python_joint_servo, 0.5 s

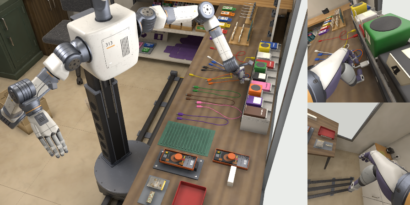R joints -14 59 57 126 75 -102 9, 360 -479 372, 0 0 -100, 100 0 0, 96, tips 15 -12 123, 21 106 124, 4 106 125, -13 107 122, -28 104 102. L joints 67 74 -116 79 46 -62 164, 396 678 21, 29 18 -94, 52 -85 0, 10, tips 17 -29 106, 18 -65 108, 7 -44 70, -10 -41 62, -21 -39 56. Torso joints 789. Base. Camera 1218 -695 1237, -58 47 -66, 67 74 -6
right.servo_j([-0.253, 1.027, 0.987, 2.200, 1.311, -1.772, 0.158])
right.gripper.move(0.096)
right.move_thumb(0.015, -0.012, 0.123)
right.move_index(0.021, 0.106, 0.124)
right.move_middle(0.004, 0.106, 0.125)
right.move_ring(-0.013, 0.107, 0.122)
right.move_little(-0.028, 0.104, 0.102)
left.servo_j([1.170, 1.294, -2.028, 1.384, 0.800, -1.083, 2.867])
left.gripper.move(0.010)
left.move_thumb(0.017, -0.029, 0.106)
left.move_index(0.018, -0.065, 0.108)
left.move_middle(0.007, -0.044, 0.070)
left.move_ring(-0.010, -0.041, 0.062)
left.move_little(-0.021, -0.039, 0.056)
torso.move(0.789)
base.move(0.000, 0.000, 0.000)

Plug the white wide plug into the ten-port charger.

left.servo_j([1.168, 1.294, -2.028, 1.386, 0.800, -1.082, 2.869])
left.gripper.move(0.002)
left.move_thumb(0.017, -0.035, 0.106)
left.move_index(0.018, -0.059, 0.108)
left.move_middle(0.006, -0.044, 0.074)
left.move_ring(-0.010, -0.040, 0.066)
left.move_little(-0.021, -0.039, 0.059)
